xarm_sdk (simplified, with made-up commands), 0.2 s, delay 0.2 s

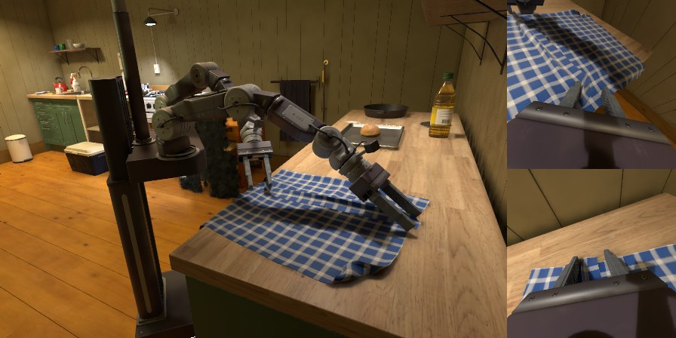R 549 -725 931, 48 -66 -58, -81 -59 0, 56. L 286 -406 933, -11 -80 -59, -99 14 0, 46. Camera 52 -1214 1297, 24 90 -35, 96 -28 -5
right.set_servo_cartesian([549.3, -724.6, 931.0, 179.7, -54.7, -53.4])
right.set_gripper_position(436)
left.set_servo_cartesian([285.7, -406.3, 932.8, 179.7, -53.9, -97.8])
left.set_gripper_position(359)

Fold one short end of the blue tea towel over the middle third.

right.set_servo_cartesian([549.8, -724.4, 932.9, 179.6, -54.7, -53.6])
left.set_servo_cartesian([286.0, -406.0, 937.0, 180.0, -53.8, -98.0])
